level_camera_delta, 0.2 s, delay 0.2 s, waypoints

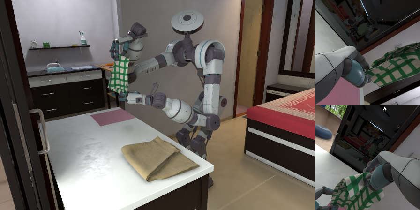R -259 131 1435, -27 94 -21, -74 -34 -58, 0, tips 23 48 152, 37 66 154, 6 69 154. L -235 360 1406, -68 -4 74, 74 0 68, 8, tips 22 -45 152, 30 -73 154, 6 -74 154. Base. Camera 1394, -1 30 95, 100 3 0

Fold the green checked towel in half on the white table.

R500500500t502532486i492481491m500490495 L500500500499501499492t500497501i500506501m500508500 B500500500
